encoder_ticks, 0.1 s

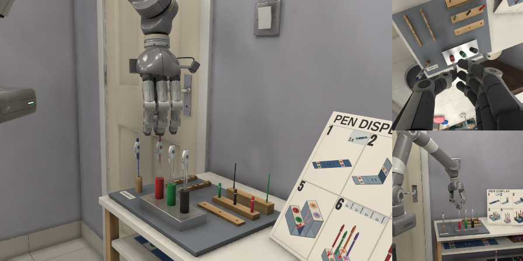R joints -13 24 -27 110 -9 51 44, 568 -131 975, 5 -15 -99, 29 -94 16, 0, tips 0 -13 176, 30 8 177, 0 10 179, -30 8 178. Torso joints 751. Base. Camera 648 -931 1118, 1 98 -19, 100 0 3
1905,2325,1736,3296,1948,2627,2548,0,0,-13,176,30,8,177,0,10,179,-30,8,178,751,0,0,2048

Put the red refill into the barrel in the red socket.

1910,2337,1742,3307,1964,2597,2553,0,0,-10,175,30,8,178,0,5,178,-30,9,178,751,0,0,2048
